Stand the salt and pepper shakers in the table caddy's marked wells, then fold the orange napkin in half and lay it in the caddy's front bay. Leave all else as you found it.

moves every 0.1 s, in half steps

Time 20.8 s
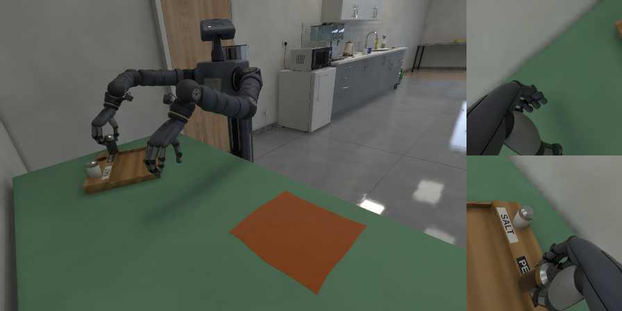C525 R361581481501600500447501415035t516522624i521572625m504572625r488567622l472569609e363529582 L447575404500600500573500569068t515495624i521412626m504412625r488411622l473411609e510555478

R439498467
R463498479m500493498
R483498489
R494498498499500502500
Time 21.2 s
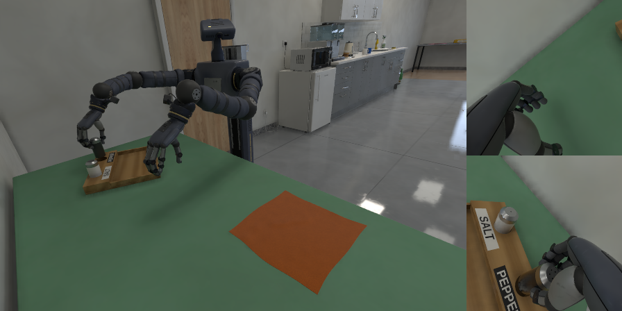C525 R351581476501600500447501415035t516522624i521572625m504572625r488567622l472569609e365531578 L447575404500600500573500569068t515495624i521412626m504412625r488411622l473411609e510555478

hold
hold
R502500501
R500502503
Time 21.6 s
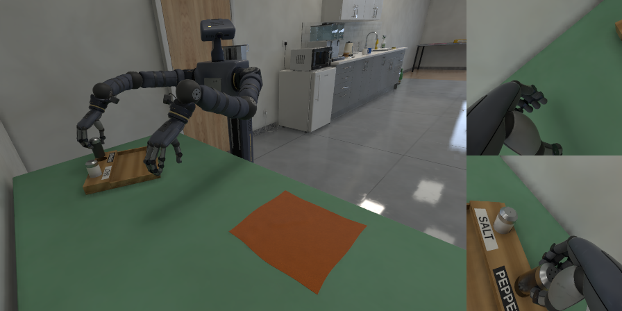C525 R351581477500600500447500415035t516522624i521572625m504572625r488567622l472569609e365531578 L447575404500600500573500569068t515495624i521412626m504412625r488411622l473411609e510555478

R500508503
R499516504
R500524503
R502530501
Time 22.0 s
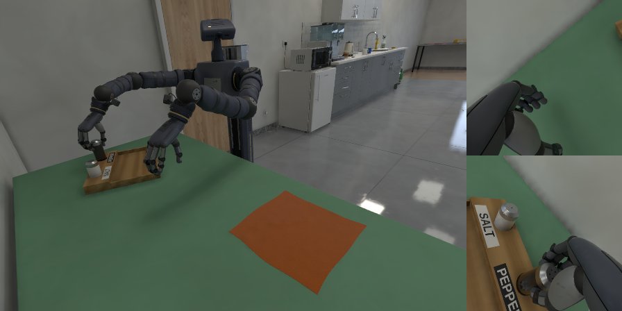C525 R351584477500600500447500415035t516522624i521572625m504572625r488567622l472569609e365533579 L447575404500600500573500569068t515495624i521412626m504412625r488411622l473411609e510555478

R502532501
R502528501
R500520500
R500514500
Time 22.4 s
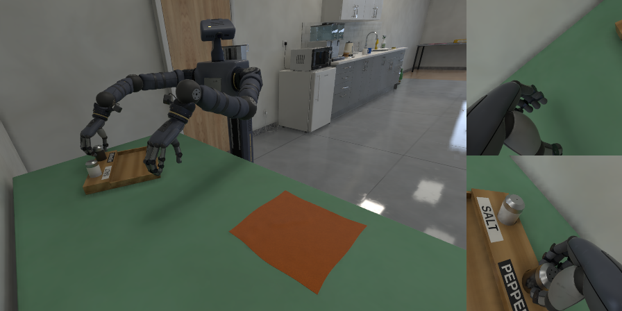C525 R351591477500600500447500415035t516522624i521572625m504572625r488567622l472569609e364536579 L447575404500600500573500569068t515495624i521412626m504412625r488411622l473411609e510555478

hold
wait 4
R500502500t500508499i500496499m500497499
Rt501500500i500499500m500499500
Rt500499500i500502500m500502500r500502500l500502500
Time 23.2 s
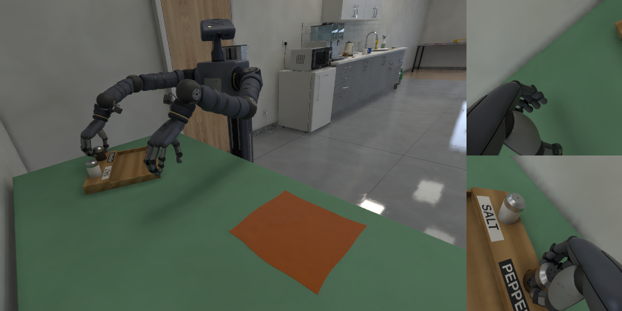C525 R351591477500600500447500415037t516520624i521572625m504572625r488567622l472569609e365536579 L447575404500600500573500569068t515495624i521412626m504412625r488411622l473411609e510555478

Rt500498500i500503500m500503500r500503500l500503500
Rt500497500i500504500m500504500r500505500l500505500
Rt500495500i500504500m500504500r500509500l500509500
Rr500509500l500509500
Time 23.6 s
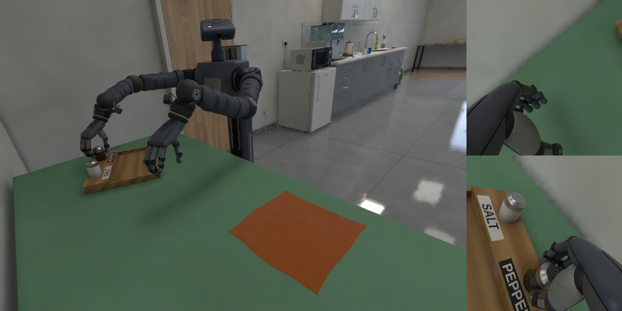C525 R351592477500600500447500415046t516516624i521577625m504577625r488575622l472577609e365536579 L447575404500600500573500569068t515495624i521412626m504412625r488411622l473411609e510555478

Rt499498500i500502500
Rm500501500
hold
R499492502t500493500i500508500m500508500r500508500l500508500
R499478502t500490500i500510500m500510500r500510500l501508500
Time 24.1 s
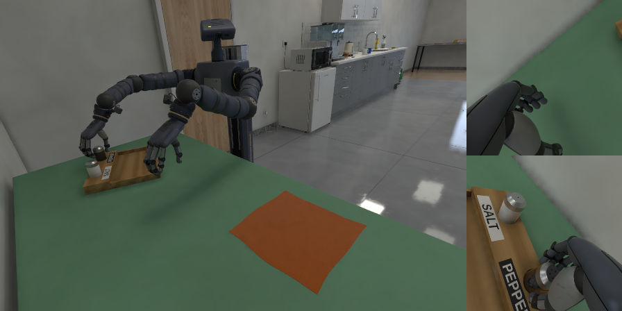C525 R351591477500600500447500415051t515514624i521580625m504580625r488581622l472583609e364536579 L447575404500600500573500569068t515495624i521412626m504412625r488411622l473411609e510555478

R500458500
R502436501
R502432501l500502500
R500448500
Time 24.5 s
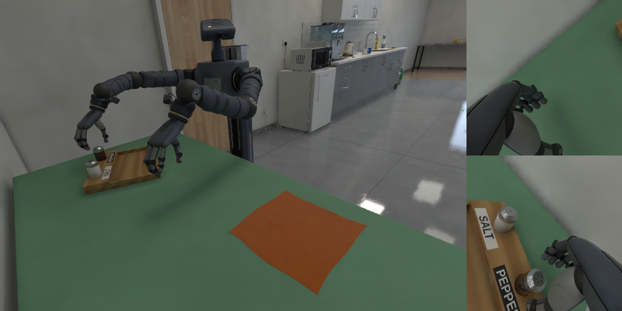C525 R351581477500600500447500415067t515505624i521588625m504588625r488589622l473589609e365531579 L447575404500600500573500569068t515495624i521412626m504412625r488411622l473411609e510555478

R500470500
hold
hold
hold
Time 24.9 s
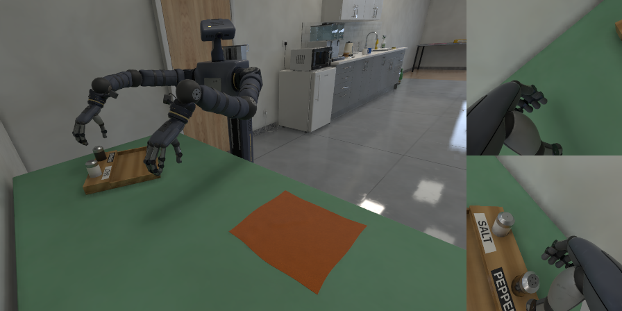C525 R351576477500600500447500415068t515505624i521588625m504588625r488589622l473589609e365529579 L447575404500600500573500569068t515495624i521412626m504412625r488411622l473411609e510555478

B499500503
B497500511
B494500522
R504498498 B491500535
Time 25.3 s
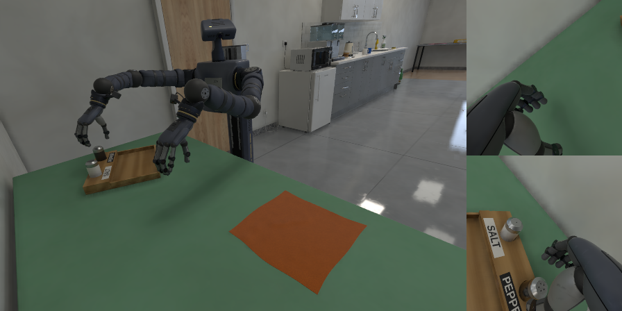C525 R358576473500600500451500413068t515505624i521588625m504588625r488589622l473589609e367529576 L456575404500600500570500572068t515495624i521412626m504412625r488411622l473411609e515555479

L507498501 B488500546
B486499555
R503498500 L504500501 B483499563
R503498500 L503500500 B481499569
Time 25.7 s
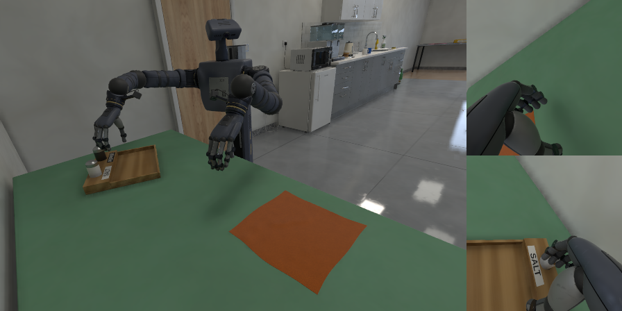C525 R386576457500600500467500406068t515505624i521588625m504588625r488589622l473589609e376529562 L495575407500600500556500583068t515495624i521412626m504412625r488411622l473411609e538556490

B480499574
R502498501500498500500 B480498578
L502498501 B479498580
R503500500 B479498578
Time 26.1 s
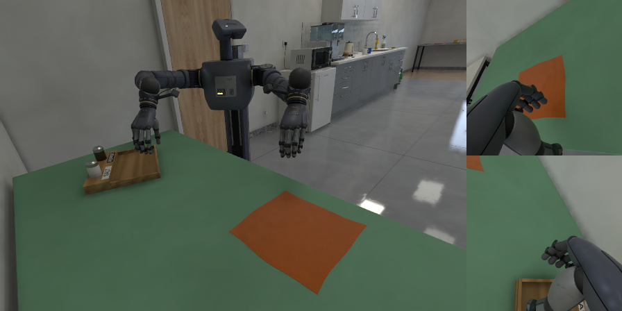C525 R429576445500600500490500400068t515505624i521588625m504588625r488589622l473589609e394529545 L546575421500600500536500593068t515495624i521412626m504412625r488411622l473411609e568555512

B480498574
B481499571
R497500500 L497500500 B482499565
R497500500 B484499558
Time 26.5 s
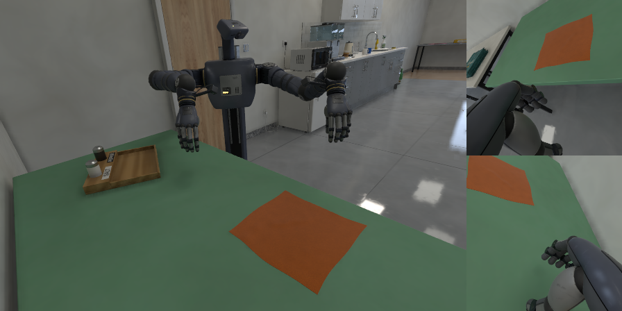C525 R463576443500600500509500400068t515505624i521588625m504588625r488589622l473589609e413529533 L583575441500600500518500598068t515495624i521412626m504412625r488411622l473411609e590556538

L497500500 B487499550
R497500500 B490499539
R496500499 L495500496 B493499528
R494500498 B496500516
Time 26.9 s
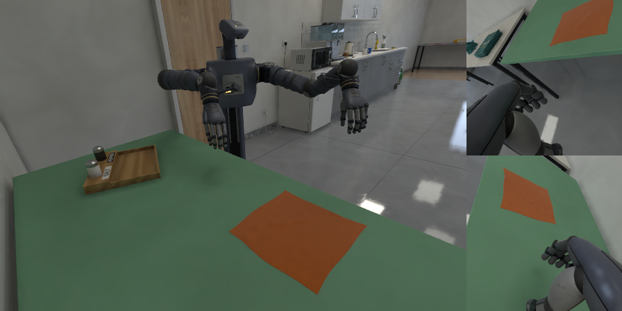C525 R486576446500600500522500402068t515505624i521588625m504588625r488589622l473589609e425529529 L606575459500600500505500600068t515495624i521412626m504412625r488411622l473411609e600556555

R493500499500502500500 L493500496 B500500506
B506500500
L498500499 B515500498
B524500498
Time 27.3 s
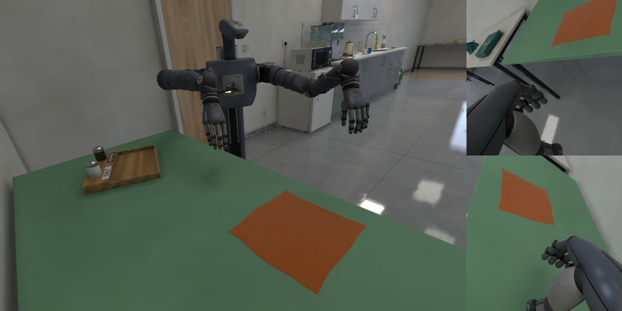C525 R485575442500600500521500402068t515505624i521588625m504588625r488589622l473589609e425529526 L605574455500600499505501600068t515495624i521412626m504412625r488411622l473411609e600556553

B532500498
R501504496 L501504496 B540500497
B547500496
B553499494
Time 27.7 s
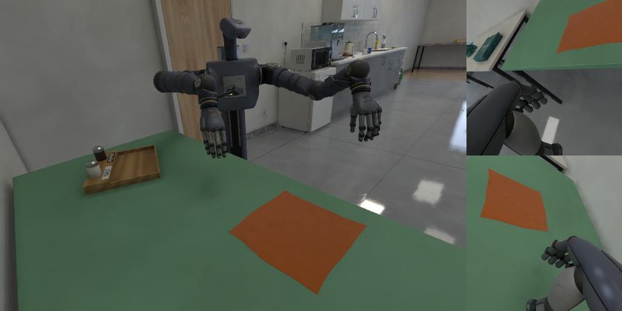C525 R485575424500600500519500402068t515505624i521588625m504588625r488589622l473589609e426529511 L605575436500600500506500600068t515495624i521412626m504412625r488411622l473411609e601555536

B559499493
B563499494
B566500495
B568500493
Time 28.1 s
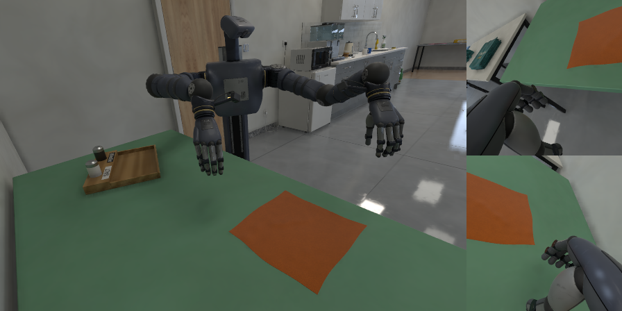C525 R484576397500600500517500402068t515505624i521588625m504588625r488589622l473589609e427529486 L604575406500600500509500600068t515495624i521412626m504412625r488411622l473411609e602555507

B570499491
B570499490
B568499492
B565500494
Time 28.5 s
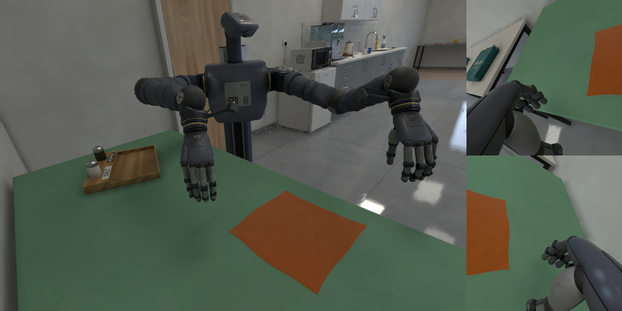C525 R481576368500600500514500401068t515505624i521588625m504588625r488589622l473589609e426529458 L601575373500600500511500599068t515495624i521412626m504412625r488411622l473411609e602555475

B562500494
B558500493
B552499492
B546500494
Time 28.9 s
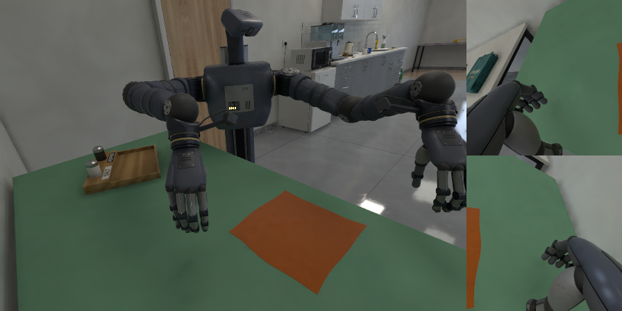C525 R478576344500600500512500401068t515505624i521588625m504588625r488589622l473589609e425529435 L598575347500600500514500599068t515495624i521412626m504412625r488411622l473411609e602555448

B539500497
B531500497
B522500496
B513500498
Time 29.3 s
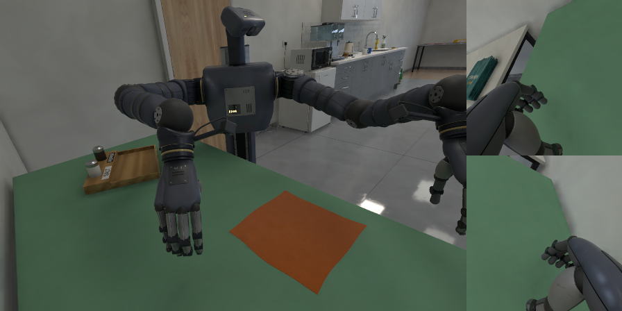C525 R478576332500600500512501401068t515505624i521588625m504588625r488589622l473589609e425529422 L598575334500600500514500599068t515495624i521412626m504412625r488411622l473411609e601555433

hold
hold
hold
hold
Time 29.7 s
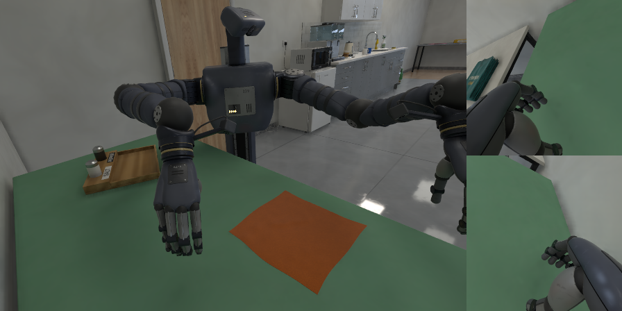C525 R478575333500600500512500401068t515505624i521588625m504588625r488589622l473589609e425529420 L598575335500600500514500599068t515495624i521412626m504412625r488411622l473411609e602555432

hold
hold
hold
hold
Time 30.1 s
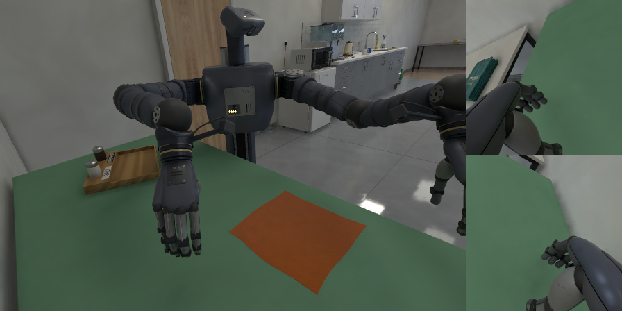C525 R477576332500600500512500401068t515505624i521588625m504588625r488589622l473589609e425529421 L598575334500600500514500599068t515495624i521412626m504412625r488411622l473411609e601555432

hold
R502500501 L497500500
R508504512500504500500 L490504502500506500500
R519510524500512500500t500502500i500499500r500498500l499500500 L478510505500512500500t500498500i500502500m500502500r500502500l499500500
